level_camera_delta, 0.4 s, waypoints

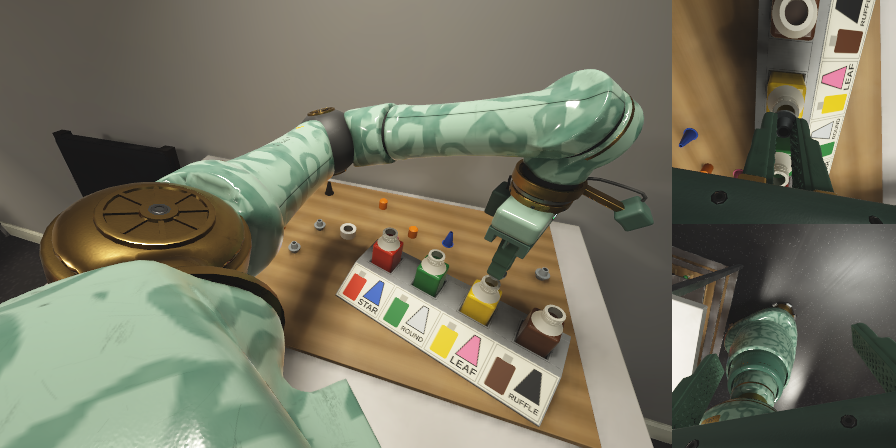R 403 230 -238, -1 100 0, 24 1 -97, 110. L 230 340 293, -1 100 1, -71 0 -70, 13. Base. Head 63 42. Camera 497, 0 67 74, 100 0 0

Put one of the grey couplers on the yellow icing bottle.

R500500500 L500503499500501500496 B500500500
